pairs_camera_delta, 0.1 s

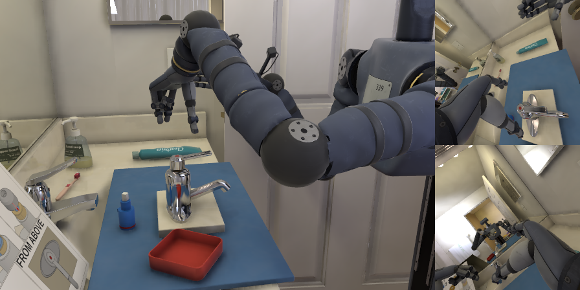R -31 -181 1094, -60 30 -74, -77 -46 44, 96, tips 15 -12 123, 21 106 124, 4 106 125, -13 107 122, -28 104 102. L -85 -49 871, 0 95 31, 64 24 -73, 96, tips 15 12 123, 23 -106 124, 6 -106 125, -10 -40 66, -21 -39 60. Base. Camera 453, -1 -95 -31

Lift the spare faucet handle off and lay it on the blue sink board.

R: position x=+0 y=+0 z=+0 | L: position x=+2 y=+32 z=+8 rotation rx=+0.1 ry=+0.1 rz=-0.4 grip=-12 thumb thumb_x=+0 thumb_y=-11 thumb_z=+1 index index_x=+0 index_y=+13 index_z=+1 middle middle_x=+0 middle_y=+11 middle_z=+0 little little_x=+0 little_y=+0 little_z=+0
